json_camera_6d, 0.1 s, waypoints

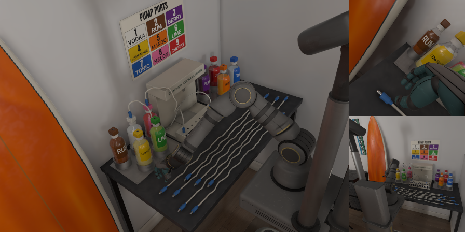R -50 267 1286, 3 83 56, -74 -36 57, 24, tips 13 21 105, 20 58 105, 5 57 106. Base. Camera 1072, -11 -78 -62
{"arm": {"position": [-0.050, 0.267, 1.286], "rotation": [-0.670, 0.435, -0.601, -0.741, -0.356, 0.569], "gripper": 0.024, "thumb": [0.013, 0.021, 0.105], "index": [0.020, 0.058, 0.105], "middle": [0.005, 0.057, 0.106]}, "base": [0.000, 0.000, 0.000]}

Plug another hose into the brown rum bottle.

{"arm": {"position": [-0.049, 0.268, 1.287], "rotation": [-0.673, 0.431, -0.602, -0.740, -0.368, 0.563], "gripper": 0.023, "thumb": [0.012, 0.021, 0.104], "index": [0.020, 0.056, 0.106], "middle": [0.005, 0.057, 0.106]}, "base": [0.000, 0.000, 0.000]}
